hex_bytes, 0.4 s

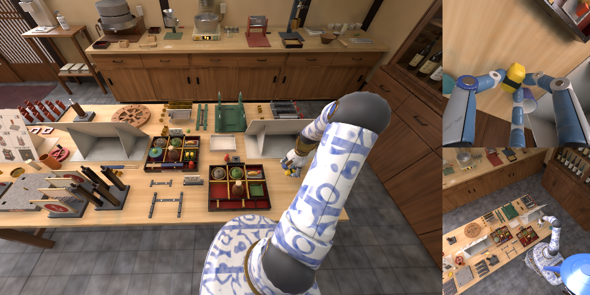R 340 728 453, 1 100 0, -11 0 99, 24, tips 0 -25 147, 14 11 143, -14 11 144. Base. Camera 825, 0 77 63, 100 0 0

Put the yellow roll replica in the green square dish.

CD36B16858018098A5EF980080080081F7F580D800800800800800800
